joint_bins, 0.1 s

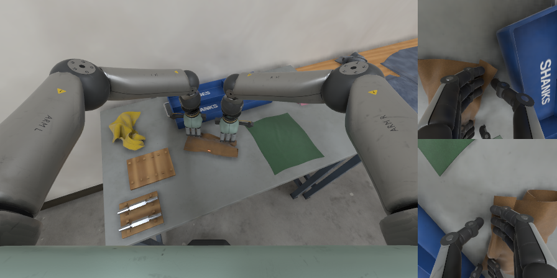R joints 87 13 -115 73 -61 -4 -23, 619 -85 22, 16 -2 -99, -98 9 -16, 12, tips 0 -16 145, 23 14 147, 0 14 146, -23 17 147. L joints 88 8 -119 64 -57 2 -35, 650 62 22, 17 -2 -98, 98 -9 17, 12, tips 0 16 145, 23 -14 146, 0 -14 147, -23 -15 147. Torso joints 823. Base. Head 0 54. Camera 129 0 680, 58 0 -82, 0 -100 0

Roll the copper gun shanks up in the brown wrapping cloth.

128 127 128 124 128 130 126 24 128 128 128 128 128 128 128 128 128 128 128 128 127 126 127 123 128 130 126 25 128 128 128 128 128 128 128 128 128 128 128 128 128 128 128 128 128 128
